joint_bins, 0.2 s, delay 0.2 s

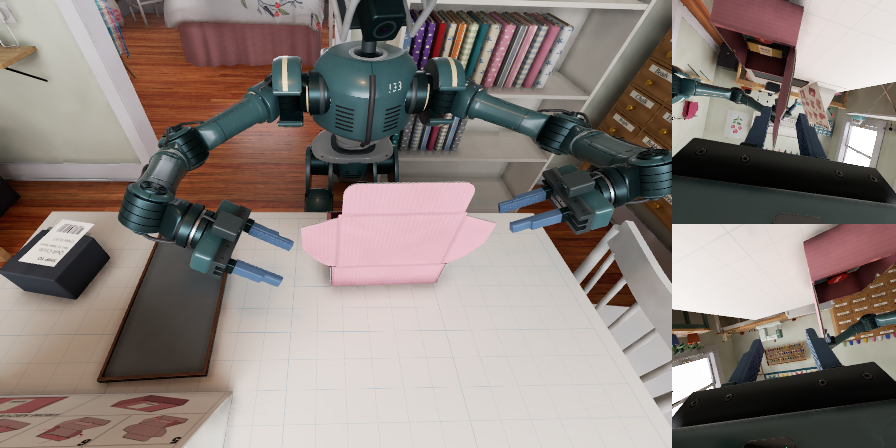R joints 81 47 -59 65 130 -77 -61, 594 -210 172, 18 88 -43, -98 21 2, 60. L joints 88 48 -67 69 141 -83 -64, 545 190 210, 0 -91 -42, 100 0 0, 36. Torso joints 265. Base. Camera 892 -151 584, -67 7 -74, 7 100 3

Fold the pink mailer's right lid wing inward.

127 125 130 134 124 134 134 139 130 116 124 135 122 143 139 45 128 128 128 128
